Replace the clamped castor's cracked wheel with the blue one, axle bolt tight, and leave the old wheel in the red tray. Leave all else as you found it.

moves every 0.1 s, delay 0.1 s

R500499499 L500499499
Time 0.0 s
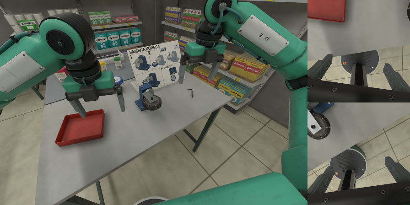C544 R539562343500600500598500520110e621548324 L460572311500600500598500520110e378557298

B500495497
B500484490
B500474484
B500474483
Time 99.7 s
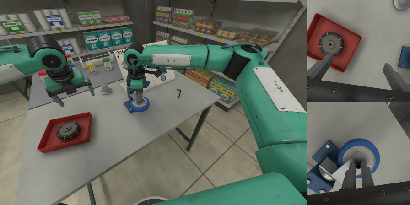C544 R482599358500600500494500400012e575542342 L419585342486597521582500557110e356541271

R502500497499556499500
R502500497499556499500
R502500497499556499500e499491498
R502500497499556499500
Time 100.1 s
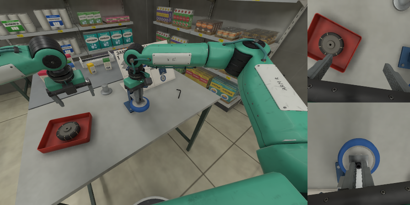C544 R482599358500600500416500446012e575538341 L419585342486597521582500557110e356542271

R502500497499557499500
R501500496499557499500
R501500496499556499500
R501500496498556499500
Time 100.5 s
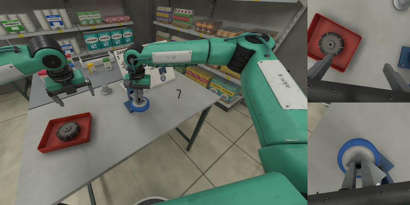C544 R482599358500600501402500518012e574535340 L419585342486597521582500557110e356541271

R501500496498556499500e496491498
R500500496499556499500e495488497
R500500496499555499500e495489497
R500501496499547500500e495492498
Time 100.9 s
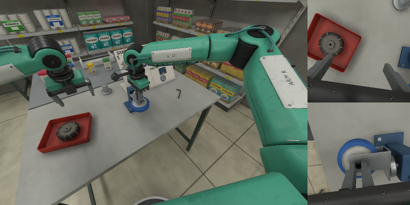C544 R482599358500600501457499590012e573529339 L419585342486597521582500557110e356541271

R500500496499526500500
hold
hold
hold
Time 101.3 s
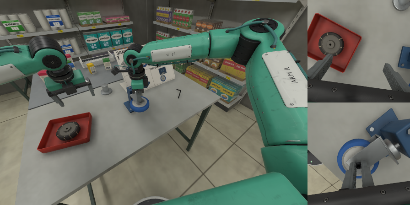C544 R482599358500600501489499599012e573527338 L419585342486597521582500557110e356541271

R501499499500500500500
hold
hold
hold
R501499499500500500510
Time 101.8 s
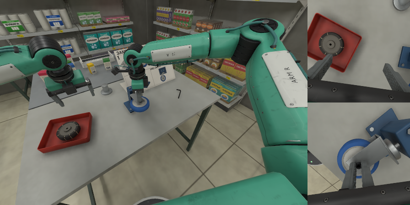C544 R483599358500600501489499599012e573528338 L419585342486597521582500557110e356541271

R501499499500500500507
hold
hold
R500499498500494500500
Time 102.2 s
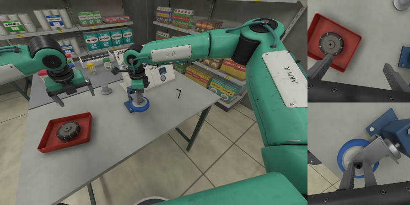C544 R483599358500600501489499599019e573527338 L419585342486597521582500557110e356541271

R500500498499474500500
R500500498499454501500
R501500499500445501500
R502500499501443501500
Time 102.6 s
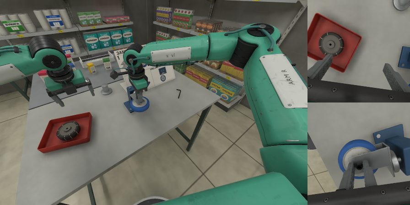C544 R482599358500600499446500584019e573530339 L419585342486597521582500557110e356541271

R501499499501443501500
R501499499501444501500
R501499499501444501500e499507502
R501500499501444500500
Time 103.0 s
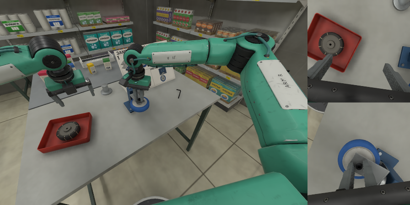C544 R482599358500600500400500505019e574536341 L419585342486597521582500557110e356541271

R501499499501443500500
R501499499500443501500
R501499499500444501500
R501499499501444501500
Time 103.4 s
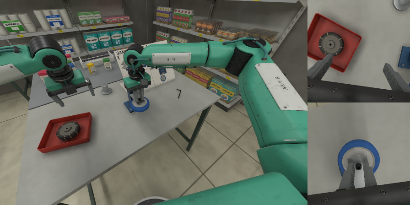C544 R482599358500600500423500436019e574539341 L419585342486597521582500557110e356541271

R501500499501444501500
R501500499500444500500e500506501
R501499499500444500500
R501498499500443501500
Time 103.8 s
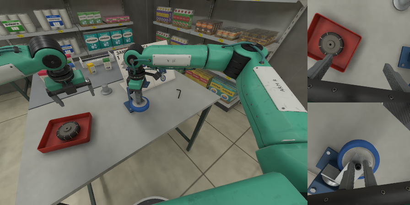C544 R482599358500600500506500400019e574543342 L419585342486597521582500557110e356541271

R501499500500443501500
R501500500501444501500
R501499499501444501500
R501499499501444500500e498504501
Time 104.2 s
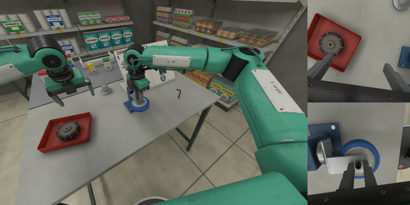C544 R482599358500600500579500438019e575547343 L419585342486597521582500557110e356541271

R501499499501444500500
R501499499500443501500
R501499499500443501500
R501499500501449500481
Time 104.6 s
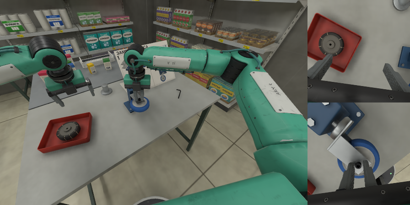C544 R482599358500600500600500508019e575548343 L419585342486597521582500557110e356542271

R501499499501470500500
R502500499500489500500
hold
R501500499500506500500
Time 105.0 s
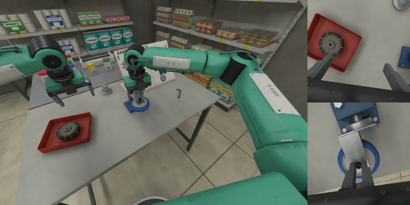C544 R482599358500600500590500544012e575550343 L419585342486597521582500557110e356542271

R501500499500526499500e497496500
R501500499499546499500
R501500499499555500500
R502500499500556500500
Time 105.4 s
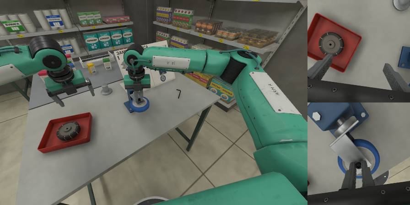C544 R482599358500600500600500499012e575548343 L419585342486597521582500557110e356542271

R502500499500556499500e499493499
R502500499499556499500
R502500499499557499500
R502500498499556499500
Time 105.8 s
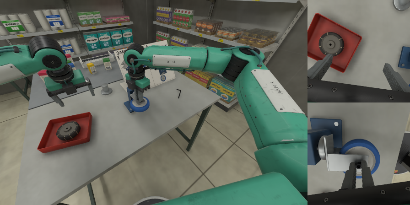C544 R482599358500600500558500418012e575545343 L419585342486597521582500557110e356541271

R502500498500556499500
R502500498500556499500e499493499
R502500498499557499500
R502500498499556499500
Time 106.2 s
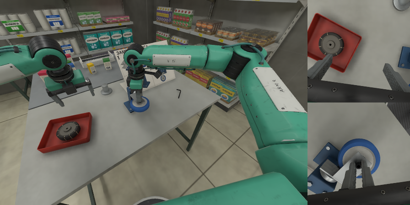C544 R482599358500600500488500401012e575543342 L419585342486597521582500557110e356541271

R502500498499556499500
R502500497499556499500e499490498
R502500497499557499500
R502500497499556499500
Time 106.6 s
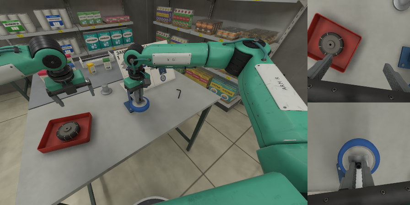C544 R482599358500600501412500452012e575538341 L419585342486597521582500557110e356541271

R502500497499556499500
R501500497499556499500
R501500497499556499500
R501500496499556499500
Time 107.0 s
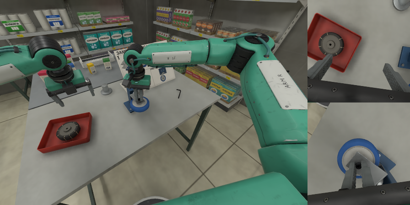C544 R482599358500600501403500523012e574536341 L419585342486597521582500557110e356541271

R501500496499556499500e495490498
R501501496499556499500e495488497
R501501496498556499500
R500501496498551500500
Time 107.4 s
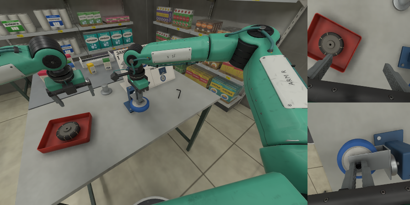C544 R482599358500600501462499592012e573530339 L419585342486597521582500557110e356541271

R500501496499531500500
hold
hold
R501499499500500500500
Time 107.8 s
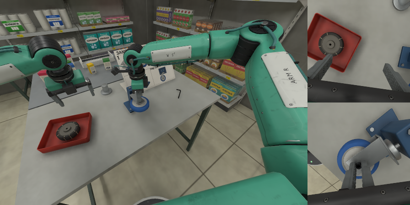C544 R482599358500600501489499599012e573528338 L419585342486597521582500557110e356541271

hold
hold
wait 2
R500499499500500500510
R500499499500500500507
